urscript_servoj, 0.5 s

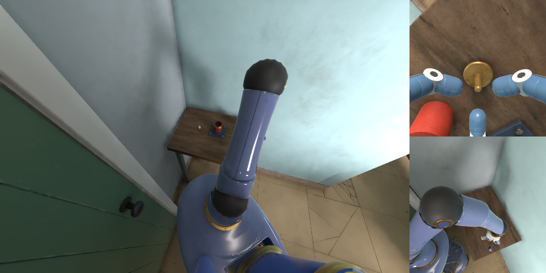R joints 44 32 -9 115 9 34 -127, 319 -327 857, 1 0 -100, 39 92 0, 34, tips 0 -25 133, 22 12 133, -22 13 133. Torso joints 530. Base. Camera 5 116 1546, 52 -28 -81, -47 -88 0
servoj([0.7767, 0.5567, -0.1543, 2.0053, 0.1588, 0.5862, -2.2096])
rq_move(194)
set_thumb([0.000, -0.025, 0.133])
set_index([0.022, 0.012, 0.133])
set_middle([-0.022, 0.013, 0.133])
set_torso([0.530])
set_base([0.000, 0.000, 0.0000])

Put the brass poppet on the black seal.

servoj([0.7763, 0.6058, -0.1520, 2.0077, 0.1824, 0.5361, -2.2272])
rq_move(219)
set_thumb([0.000, -0.018, 0.133])
set_index([0.015, 0.009, 0.133])
set_middle([-0.015, 0.009, 0.133])
